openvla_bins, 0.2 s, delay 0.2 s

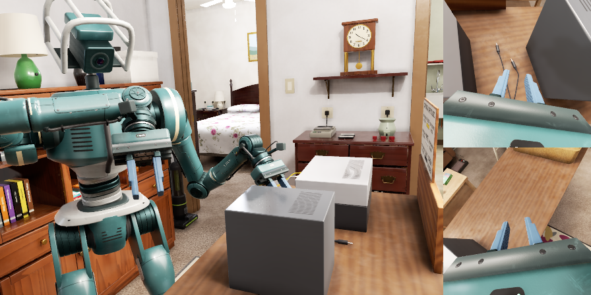R -135 78 629, 23 83 -52, -96 11 -25, 33. L 196 152 1023, 49 78 -39, -77 18 -62, 33. Base. Camera 494, -6 -98 -20

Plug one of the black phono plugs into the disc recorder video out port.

128 128 128 128 128 128 76 131 127 126 127 118 126 77 128 128 128
